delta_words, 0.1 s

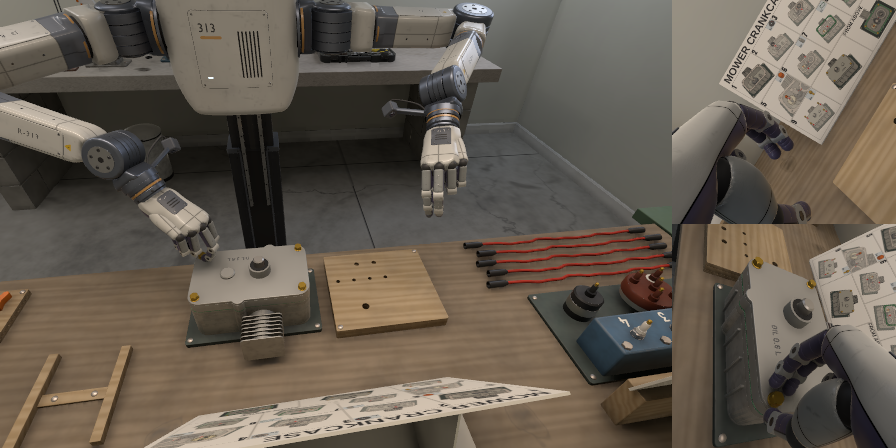R -252 486 502, 2 100 -1, 93 -3 -37, 18, tips 15 31 124, 24 63 125, 7 64 125, -10 40 66, -21 39 60. L 196 387 539, 15 94 -30, 29 25 92, 50, tips 15 -15 124, 24 -79 126, 6 -79 125, -10 -40 66, -21 -39 60. Base. Camera 604, 2 63 77, 100 -3 0

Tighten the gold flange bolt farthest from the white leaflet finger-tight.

R up 1 near 2 ccw 15 open 1t500500500i500500500m499499500r500500499l500500500 L right 0 open 1t500500500i500500500m500499500r500500499l500500500 B500500500
